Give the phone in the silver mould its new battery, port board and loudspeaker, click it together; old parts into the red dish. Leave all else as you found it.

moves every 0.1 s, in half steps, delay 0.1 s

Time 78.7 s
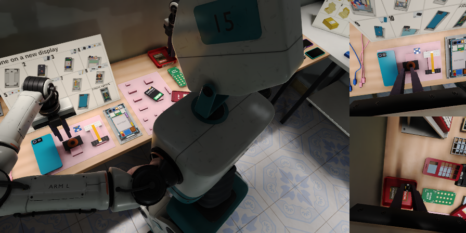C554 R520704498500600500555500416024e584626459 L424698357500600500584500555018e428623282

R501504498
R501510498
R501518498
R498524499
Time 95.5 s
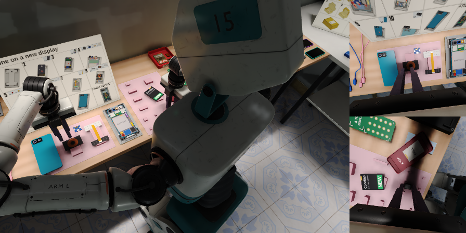C554 R523711410500600500570500429029e575614455 L424698357500600500584500555018e428623282

R499510502
R499508502
hold
hold
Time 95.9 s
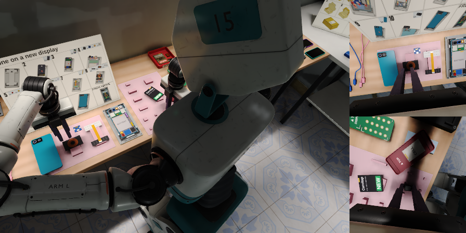C554 R523714410500600500569500428029e575616455 L424698357500600500584500555018e428623282

hold
hold
hold
R501500498
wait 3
R500500500500500500490
hold
hold
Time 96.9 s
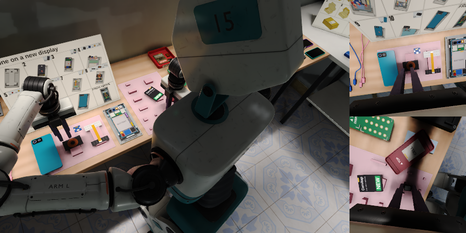C554 R523714410500600500569500428029e575616455 L424698357500600500584500555018e428623282

hold
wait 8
R498496499 L500502504500496500512
R498492499 L500504509500492500500
R500486500 L501504513500484500500
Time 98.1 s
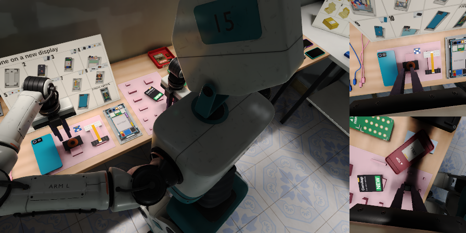C554 R523713410500600500569500428023e575616455 L424698357500600500583500556018e428623283

R498478499 L502504516500474500500
R489470491500502500500 L502506516500466500500
R474464480503504499500 L502506516500464500500
R450470460504508500500e432468470 L502506516500462500500
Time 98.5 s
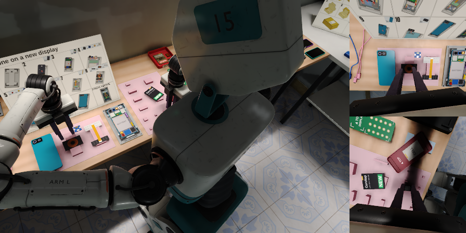C554 R522709409499600500569500428023e575613455 L424699361500600500572500570030e428623286

R428480444504512500500e403472457 L502506516500462500500e501490518
R419492436504512502500e394480447 L502508516500462500500
R419498436505512502500e399492442 L501506518502462501500
R417500435505512502500e405498439 L504508517500464500500
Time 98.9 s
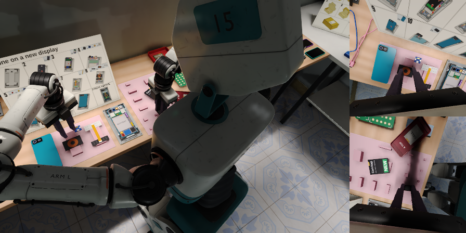C554 R508704398500600504563503423023e556608446 L425700364500600500549500587030e428621290

R417502435505512502500 L502508516500464500500
R423504442505510504500 L501508518500462500500
R435508450503508503500 L501508518500462500500
R454510465501506503500 L504506517502464501500
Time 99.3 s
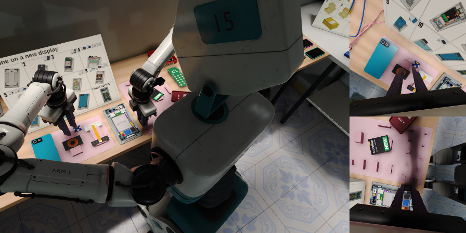C554 R491704384500600509556507418023e536608431 L425702368500600500522500597030e427621294

R474512480501502503500 L502508516502464501500
R488508493 L502510516500462500500
R496504498 L502510516500462500500
L503510514500464500500
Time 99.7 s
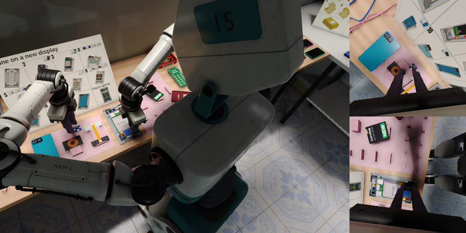C554 R484706379499600510554509416023e530611425 L425704372500600500494500600030e427621298

L501510513500464500500e502494516
L501512513500462500500e503494519
L501512513500462500500
L501514512502466501500
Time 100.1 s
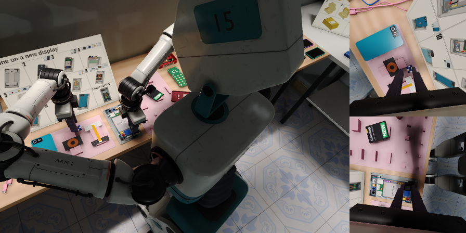C554 R484707379499600510554509416023e530611425 L426706375500600499466501594030e427620302

L501514507502470501500
L500514504500480500500
L501514503500490500500
L501510503
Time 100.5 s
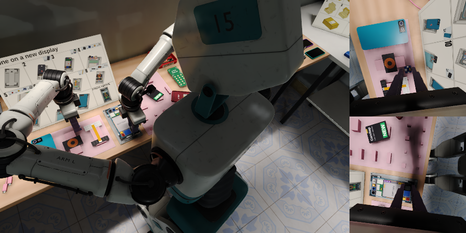C554 R484707379499600510554509417023e530611425 L426709376500600500446500584030e427621304

L500504500
hold
hold
R500506500
R499510502
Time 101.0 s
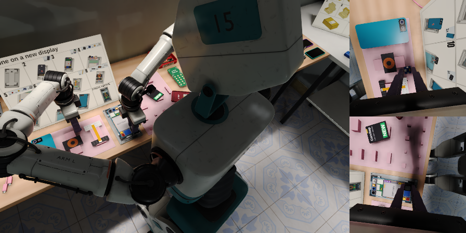C554 R484707379499600510554509417023e530611425 L426711377500600500445500584030e427622304

R499512502
R500510500
R500508500
hold
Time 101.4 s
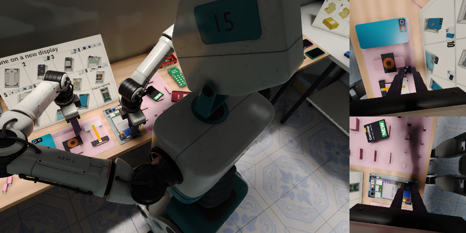C554 R484709379499600510554509416023e529612425 L426710377500600500445500584030e427622304

R501502498
R500502496
R499502493
hold
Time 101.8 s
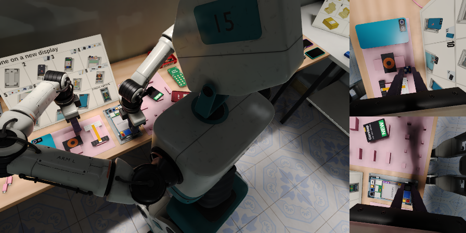C554 R484709379499599510554509416023e529612425 L426710377500600500445500584030e427622304

R500502496497500503500
R500502496495500507500
R502502496495500507500
hold
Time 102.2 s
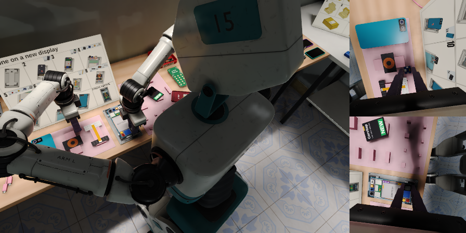C554 R484709379497600509554509416023e530612426 L426710377500600500445500584030e427622304

hold
L500506500
L500514500
L500516500
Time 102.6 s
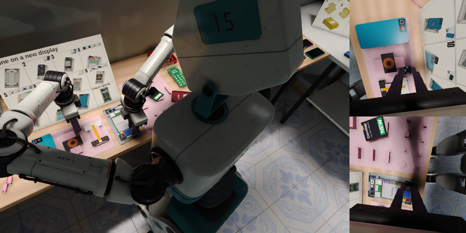C554 R484709379495600508554509416023e530612427 L426711377500600500445500584030e427622305

L500512500
L500508500
hold
hold
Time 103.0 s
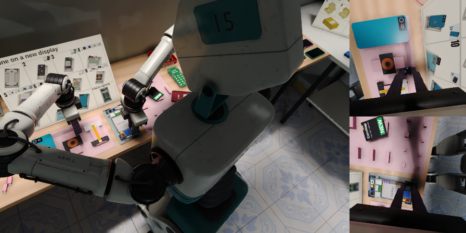C554 R484709379495600508554509416023e530612427 L426714377500600500445500584030e427623305

hold
L500500500500502500489
hold
hold
hold
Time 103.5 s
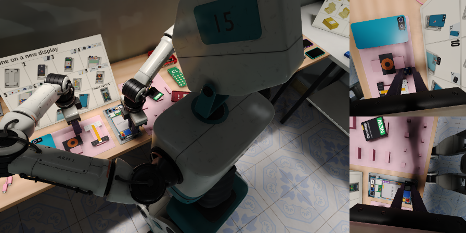C554 R484709379495600508554509416023e530612427 L426714377500600500446500584024e427623305

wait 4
R500500496498498499510
R500500496498498499507
hold
hold
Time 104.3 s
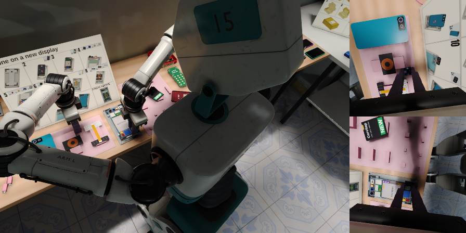C554 R484709379495600508554509417028e530612427 L426714377500600500446500584024e427623305

R500502500
hold
hold
hold
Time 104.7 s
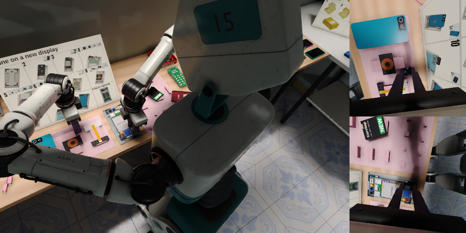C554 R484709378495600507555509417030e530612427 L426714377500600500446500584024e427623305

R502500501
R502496501
R500490500
R498484499
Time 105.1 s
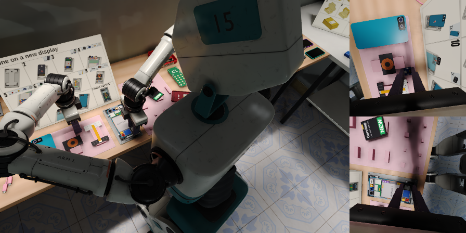C554 R484709379495600507555508417030e531612427 L426714377500600500446500584024e427623305

R498484499
R500492500
hold
hold
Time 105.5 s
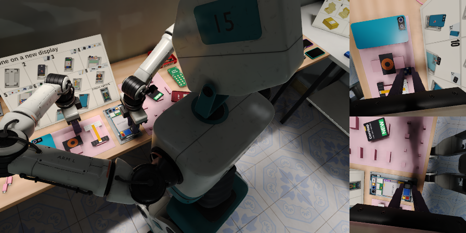C554 R484706378495600507555508417030e531611427 L426714377500600500446500584024e427623305

R503492512500496500535
R507486523500488500500
R510488531501476498500
R512492533501466498500
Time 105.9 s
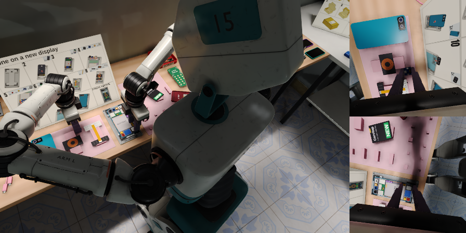C554 R485705382495600507560509420044e533610429 L426714377500600500446500584024e427623305

R512496532499462497500
R512498533499462497500
R511498535501462498500e526502525
R513498534501462498500
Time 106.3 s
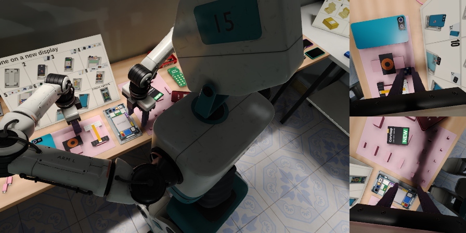C554 R487704389495600505580507440065e539612436 L426714377500600500446500584024e427623305

R513500534501462498500
R512500533501462498500
R511500535502462496500
R511500535500462496500
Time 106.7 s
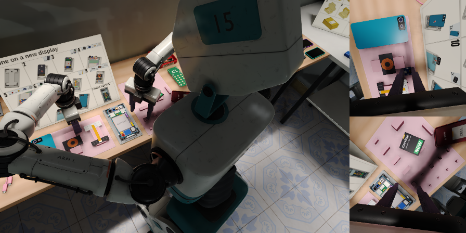C554 R490703397495600504594506466065e545613442 L426714377500600500446500584024e427623305

R511500535499462497500 L500496500
R513500534501462498500 L500492500
R513500534501462498500 L501484498
R512500533501462498500 L503478499
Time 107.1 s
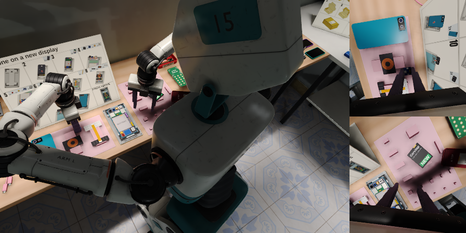C554 R493704404496600502600504494065e551616447 L426712377500600500446500584024e427623305

R512500533501460498500 L516470498
R513500534501460498500e527504514 L536464498
R513500534499462497500 L566470498499500502500e508470501
R512500533499462497500 L592480499500500504500e510468511
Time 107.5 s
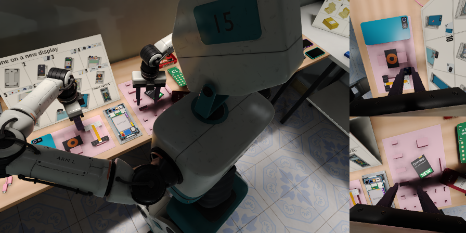C554 R495704412496600501597503524065e558618451 L432706376499600500446499584024e428620304

R513502536501462498500 L606492498e511474520
R511500535501462498500 L608498497501500503500e511478529
R512500533501462498500 L608500497e514478539
R512502533501462498500 L606502496501500503500e518478547
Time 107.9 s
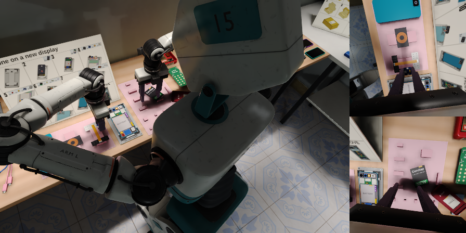C554 R498704419498600500586502551065e563620454 L455704376496600501446497584024e430614308

R513504536501462498500 L599504498e522480554
R512504533501462498500 L589508497500500500500
R510506531501464498500 L562512499
R509510528501470498500 L536514498
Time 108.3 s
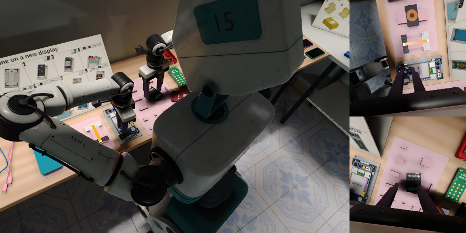C554 R501704427499600500568501573065e568622456 L475705375494600501446496584024e435609319

R507516525501482498500 L515510500
R507518518
R504512511
hold
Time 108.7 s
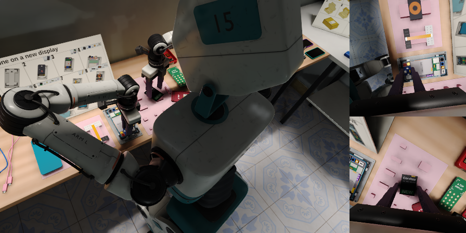C554 R502708431500600500559500580065e571625457 L478707375495600501446496584024e436610323

R500502500
hold
hold
hold
L500504500
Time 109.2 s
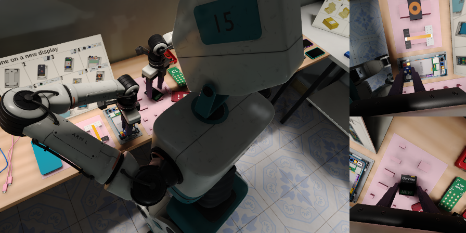C554 R502708432500600500560500580065e571625457 L478707375495600501446496584024e436610323

L500510500
L500512500
L500510500499498502500
L500508500
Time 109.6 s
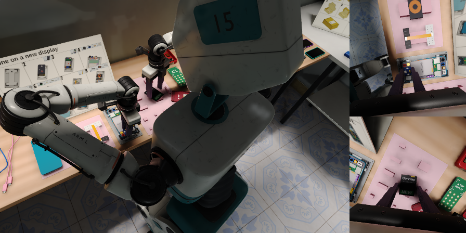C554 R502708432500600500560500580065e571625457 L478709375495600501446496584024e436610323

L500506500500500500500
hold
L503502499
L503502497
